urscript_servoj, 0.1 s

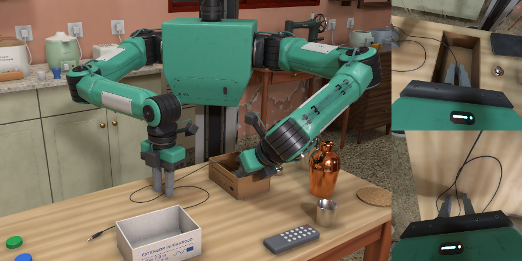R joints 83 9 -84 68 -99 92 -94, 684 6 813, 0 -1 -100, 46 89 -1, 28. L joints 95 36 -111 71 143 -90 68, 609 197 843, -53 -48 -70, -67 74 0, 11. Torso joints 504. Camera 1542 287 1308, -91 -21 -35, -22 97 0
servoj([1.4428, 0.1655, -1.4618, 1.1866, -1.7336, 1.6076, -1.6491]) # right
rq_move(189) # right
servoj([1.6582, 0.6336, -1.9317, 1.2370, 2.5034, -1.5672, 1.1868]) # left
rq_move(229) # left
set_torso([0.504])

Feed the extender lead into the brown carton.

servoj([1.4404, 0.1655, -1.4633, 1.1849, -1.7351, 1.6047, -1.6505]) # right
rq_move(238) # left
